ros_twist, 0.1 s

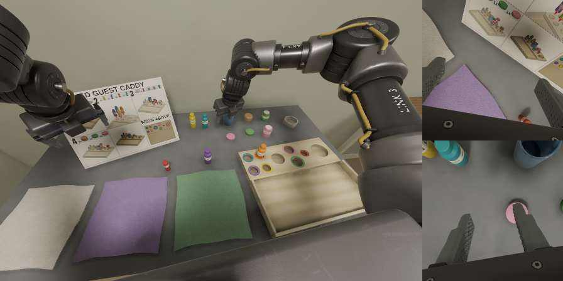R 614 -173 131, 31 6 -95, 22 -98 1, 49. L 482 285 264, 40 28 -87, 57 -82 0, 110. Base. Head -11 49. Camera 127 -15 556, 65 -13 -75, -20 -98 0

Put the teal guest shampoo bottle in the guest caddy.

right_twist: {linear: {x: 0.149, y: 0.119, z: -0.008}, angular: {x: -0.08, y: 0.28, z: 0.04}}
right_gripper: {position: 0.053}
left_twist: {linear: {x: 0.000, y: 0.000, z: 0.000}, angular: {x: 0.00, y: 0.00, z: 0.00}}
left_gripper: {position: 0.110}
cmd_vel: {linear: {x: 0.000, y: 0.000}, angular: {z: 0.00}}
head: {pan: 0.00, tilt: 0.00}
